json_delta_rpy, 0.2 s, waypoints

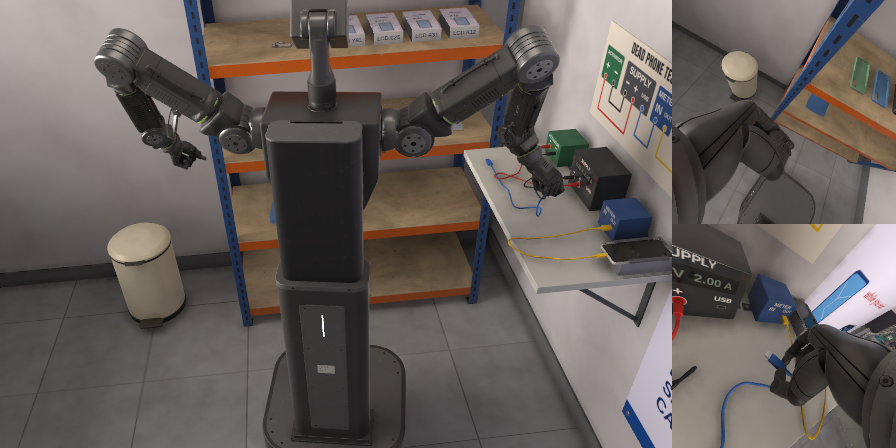R 166 -574 82, 5 -7 -100, -57 -82 3, 2, tips 16 29 90, 15 49 91, 5 38 53, -8 36 47, -18 35 43. L 273 393 113, 25 -78 -57, -53 -60 60, 0, tips 18 -37 68, 15 -40 105, 5 -37 63, -8 -33 56, -19 -32 50. Base. Camera -1220 -173 1026, 79 10 -60, 9 -99 -4

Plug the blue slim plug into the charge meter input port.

{"right": {"position": {"x": -13.5, "y": -16.3, "z": -5.0}, "rotation": {"roll": -2.9, "pitch": -2.3, "yaw": -11.0}, "grip": 0.00, "thumb": {"thumb_x": 0.2, "thumb_y": 10.6, "thumb_z": -5.8}, "index": {"index_x": 1.8, "index_y": -10.1, "index_z": -6.0}, "middle": {"middle_x": 0.0, "middle_y": 0.1, "middle_z": 0.0}, "ring": {"ring_x": -0.1, "ring_y": -0.7, "ring_z": -0.3}, "little": {"little_x": 0.5, "little_y": -0.7, "little_z": 0.5}}, "left": {"position": {"x": 0.1, "y": -0.1, "z": 0.1}, "thumb": {"thumb_x": 0.5, "thumb_y": -1.1, "thumb_z": 0.5}, "index": {"index_x": 0.2, "index_y": 1.1, "index_z": 0.0}, "middle": {"middle_x": 0.0, "middle_y": 0.2, "middle_z": 0.1}, "ring": {"ring_x": -0.1, "ring_y": -0.1, "ring_z": 0.3}, "little": {"little_x": 0.1, "little_y": 0.0, "little_z": 0.8}}, "base": {"forward": -0.1, "left": 0.0, "turn_left": 0.0}}
